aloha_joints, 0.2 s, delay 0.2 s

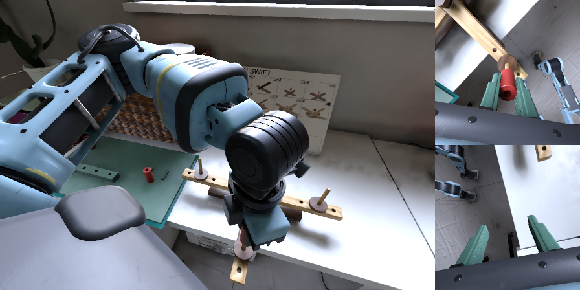R joints 111 45 -68 92 102 -96 -63, 533 -211 181, -13 33 -93, 93 37 0, 62. L joints 137 34 -97 132 100 -82 62, 353 105 163, 0 -1 -100, -57 -82 1, 22. Torso joints 337. Base. Head 39 41. Camera 202 53 510, 58 48 -66, 64 -77 0
[2.387, 0.596, -1.700, 2.306, 1.745, -1.431, 1.081, 0.20, 1.945, 0.787, -1.180, 1.609, 1.785, -1.680, -1.103, 0.57, 0.337, 0.000, 0.000, 0.000, 0.688, 0.722]

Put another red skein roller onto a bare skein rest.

[2.326, 0.587, -1.762, 2.317, 1.639, -1.390, 1.104, 0.00, 1.946, 0.787, -1.180, 1.610, 1.785, -1.681, -1.102, 0.57, 0.336, 0.000, 0.000, 0.000, 0.688, 0.722]
